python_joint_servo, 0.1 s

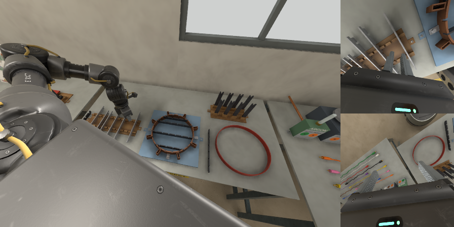R joints -14 138 17 106 -71 43 127, 418 -476 461, 0 0 -100, 0 100 0, 110. L joints 92 74 -120 120 -65 -13 -72, 349 466 94, 0 0 -100, -43 -90 0, 19. Torso joints 784. Base. Head 30 53. Camera 114 37 691, 52 30 -80, 50 -87 0
right.servo_j([-0.239, 2.402, 0.297, 1.857, -1.242, 0.746, 2.220])
right.gripper.move(0.110)
left.servo_j([1.612, 1.293, -2.091, 2.100, -1.139, -0.227, -1.257])
left.gripper.move(0.019)
torso.move(0.784)
base.move(0.000, 0.000, 0.000)
head.move(0.524, 0.925)

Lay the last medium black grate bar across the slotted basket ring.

left.servo_j([1.615, 1.462, -2.083, 2.081, -1.159, -0.223, -1.273])
